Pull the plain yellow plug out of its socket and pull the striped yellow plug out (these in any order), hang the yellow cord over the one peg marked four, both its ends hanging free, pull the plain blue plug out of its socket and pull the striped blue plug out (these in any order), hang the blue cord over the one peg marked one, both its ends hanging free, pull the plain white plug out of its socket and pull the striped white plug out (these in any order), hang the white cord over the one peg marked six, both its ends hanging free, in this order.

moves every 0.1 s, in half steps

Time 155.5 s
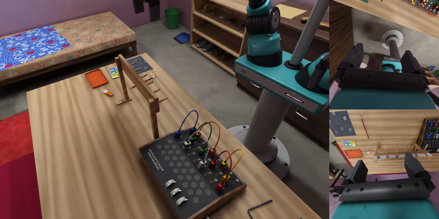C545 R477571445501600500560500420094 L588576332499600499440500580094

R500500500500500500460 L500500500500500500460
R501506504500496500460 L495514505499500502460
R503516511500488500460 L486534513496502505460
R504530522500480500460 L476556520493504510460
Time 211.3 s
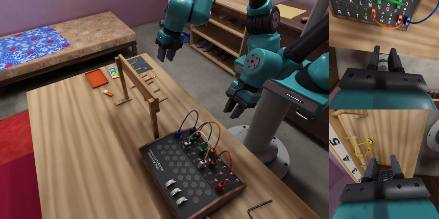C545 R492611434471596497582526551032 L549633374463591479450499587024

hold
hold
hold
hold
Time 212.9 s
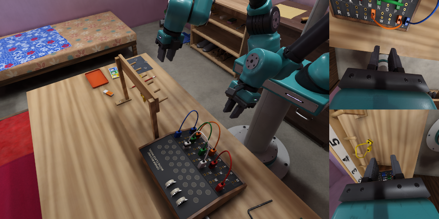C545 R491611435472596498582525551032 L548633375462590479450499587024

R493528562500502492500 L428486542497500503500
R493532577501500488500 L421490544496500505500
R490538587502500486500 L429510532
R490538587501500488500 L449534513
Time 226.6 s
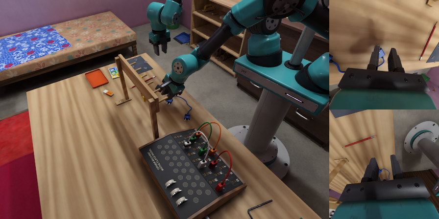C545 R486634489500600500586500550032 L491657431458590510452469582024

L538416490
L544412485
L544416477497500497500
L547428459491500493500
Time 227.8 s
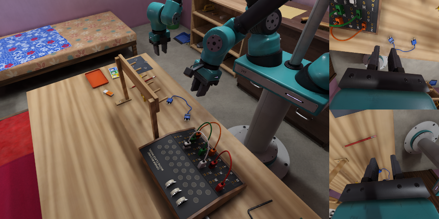C545 R486634489500600500586500550032 L522622393471595488450495586024

L544498409492500498500
L545506407494500498500
L542512410496500501500
L541516412
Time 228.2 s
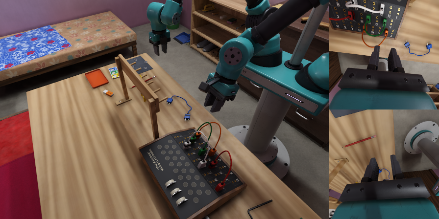C545 R486634490500600500586500550032 L533624371471594484450500587024

L538514417
L529510435499500502500
L521508454
L511504476
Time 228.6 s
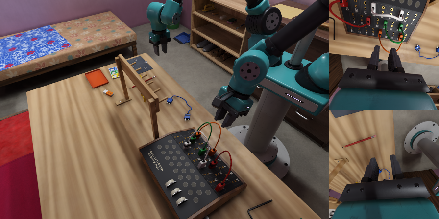C545 R486634490500600500586500550032 L539626358470594483450500587024

L505502491
hold
hold
hold
R510506480500504500500
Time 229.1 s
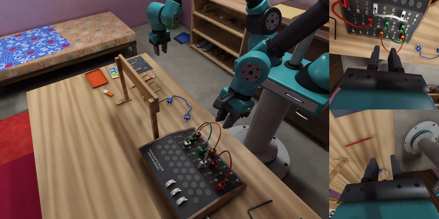C545 R486634489500600500587500550032 L539626358470594483450500587024

R523514457500506500500
R532520436500506500500
R540526424500508500500
R544528419500510500500
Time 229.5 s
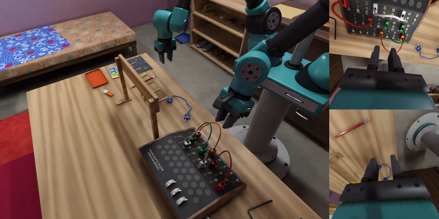C545 R494639474500600500589500545032 L539626358471594483450500587024

R547528416500510500500
R544526417498510499500
R545528413498510499500
R547530414501508498500
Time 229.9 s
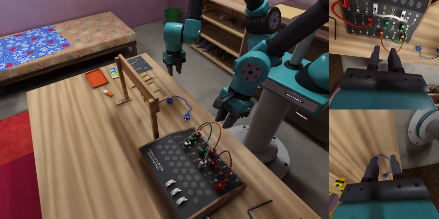C545 R503645456500600500593500538032 L539626358471594483450500587024

R547532416501508498500
R544534417
R540534426498502499500
R531528440
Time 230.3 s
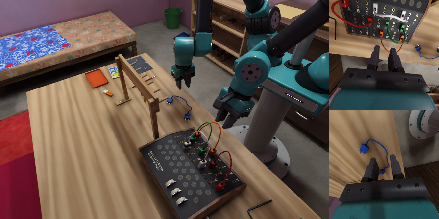C545 R513653439500600500594500535032 L539626358471594483450500587024

R523522457
R513512477
R505504491
hold
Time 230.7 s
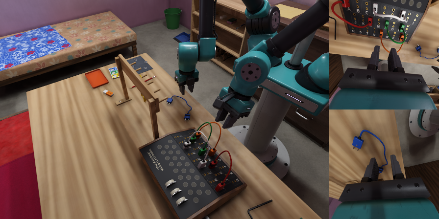C545 R515655434500600500594500535032 L539626358470594483450500587024

hold
hold
R500528500
R499556502
R501566502
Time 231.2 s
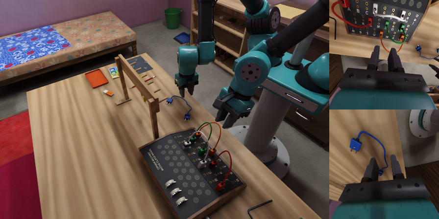C545 R515661434500600500594499535032 L539626358470594483450500587024

R501560502
R500548500
R499534502
R500516500
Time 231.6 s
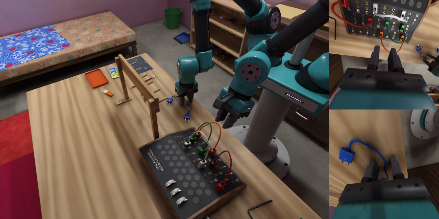C545 R515672434500600500594500535032 L539626358470594483450500587024

R500504500
hold
R500500500500500500468
hold
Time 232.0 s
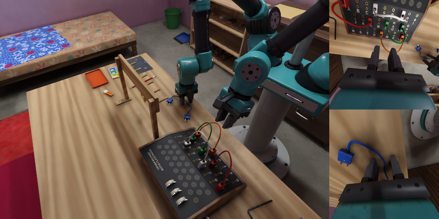C545 R515672434500600500594500535032 L539626358470594483450500587024

hold
hold
hold
hold
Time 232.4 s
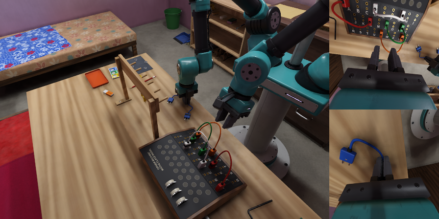C545 R515672434500600500594500535003 L539626358470594483450500587024

R500496500
R500476500
R500450500
R500430500
